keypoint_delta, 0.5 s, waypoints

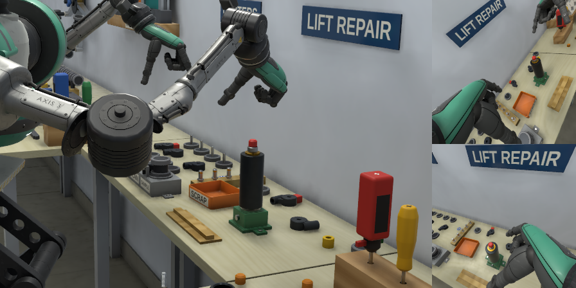R 72 241 1379, -33 81 48, 88 9 46, 72, tips 15 -12 123, 15 105 124, 6 44 75, -10 40 66, -21 39 60. L -106 243 1666, 4 99 -11, -100 5 8, 72, tips 15 12 123, 15 -105 124, 6 -44 74, -10 -40 66, -22 -39 60. Camera 535, 0 23 97, 100 -2 0

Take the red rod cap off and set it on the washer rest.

R467512624555545428549534422t500500500i500500501m500500499r500500500l500500500 L500500500504500499495501500t500500500i500500501m500500500r500500500l500500500
